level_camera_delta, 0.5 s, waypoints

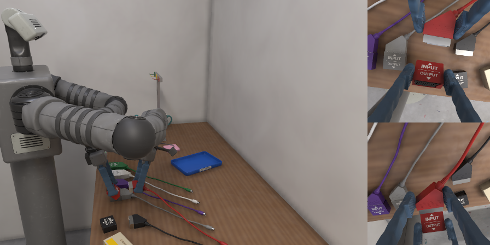R -158 558 908, -25 97 -6, 23 0 -97, 49. L -250 557 889, 25 97 6, 23 0 -97, 54. Camera 663, 1 33 95, 100 -2 0

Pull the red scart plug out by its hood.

R481527499500500500486 L482500578500500500486
